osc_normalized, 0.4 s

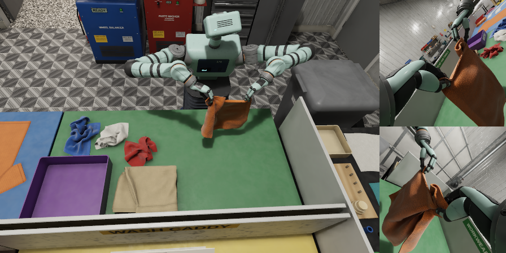R 519 -81 1133, 24 35 -90, 52 74 43, 0, tips 15 38 102, 18 54 106, 4 47 104. L 509 118 1133, 30 -30 -90, -64 64 -43, 0, tips 18 -39 103, 20 -49 107, 6 -41 104. Base. Camera 1247 -248 1953, -58 7 -81, 5 100 5

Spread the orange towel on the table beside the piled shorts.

[0.000, 0.012, 0.001, 0.000, 0.000, 0.000, 1.00, 0.000, 0.000, 0.000, 0.000, 0.000, 0.000, 0.000, 0.000, 0.000, 0.000, 0.012, -0.001, 0.000, 0.000, 0.000, 1.00, 0.000, 0.000, 0.000, 0.000, 0.000, 0.000, 0.000, 0.000, 0.000, 0.000, 0.000, 0.000]
